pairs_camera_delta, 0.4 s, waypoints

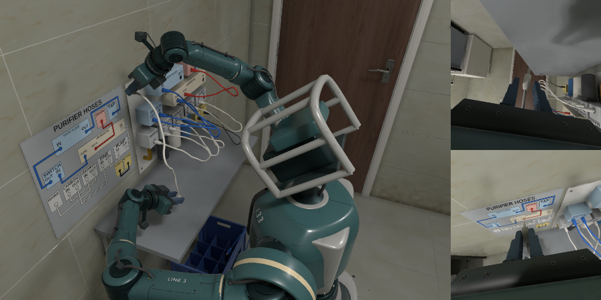R -268 -174 964, -67 39 63, 40 -52 75, 13. L -169 166 1172, 53 6 84, -72 -48 49, 28. Base. Camera 1763, 1 -83 -56

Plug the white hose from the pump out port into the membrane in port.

R: position x=+0 y=+0 z=+0 rotation rx=+0.3 ry=-0.2 rz=+0.0 grip=-13 | L: position x=+3 y=-2 z=+3 rotation rx=-0.4 ry=-0.1 rz=+0.1 grip=+1 | base forward=+0 left=+0 turn_left=+0.0
